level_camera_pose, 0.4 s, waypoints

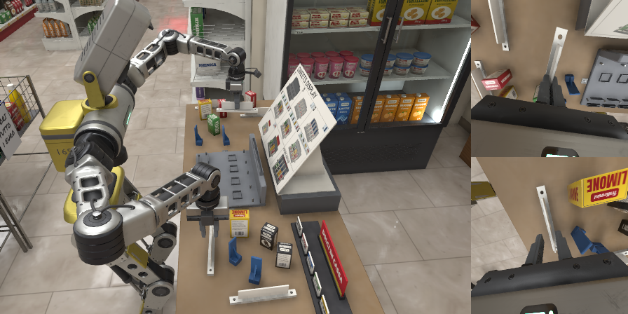R -80 760 642, 0 100 0, 100 0 2, 24. L 1 702 1275, 1 100 0, -7 1 -100, 3. Base. Camera 844, -1 61 79, 100 1 0
R480690410500600500600500502024 L500675569501600500493501400003 B500500500

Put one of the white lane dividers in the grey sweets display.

L483678546500600500492500400000 B501500500
